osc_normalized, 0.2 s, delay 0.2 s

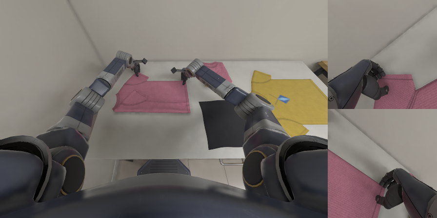R 661 -140 829, 0 0 -100, 100 0 0, 29, tips 15 24 124, 21 69 125, 4 69 125, -13 70 122, -27 72 109. L 744 194 828, 2 0 -100, -100 0 -2, 29, tips 15 -25 124, 21 -69 125, 4 -69 125, -12 -69 121, -28 -71 109. Base. Head 0 60. Camera 102 0 1407, 50 0 -87, 0 -100 0

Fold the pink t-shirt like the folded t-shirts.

[0.001, 0.001, -0.019, 0.000, 0.000, 0.000, 0.40, 0.000, 0.000, 0.000, 0.000, 0.000, 0.000, 0.000, 0.000, 0.000, 0.000, 0.000, 0.000, 0.000, 0.000, 0.000, 0.010, -0.002, -0.022, 0.000, 0.010, 0.000, 0.39, 0.000, 0.000, 0.000, 0.000, 0.000, 0.000, 0.000, 0.000, 0.000, 0.000, 0.000, 0.000, 0.000, 0.000, 0.000, 0.000, 0.000, 0.000, 0.000, 0.000]
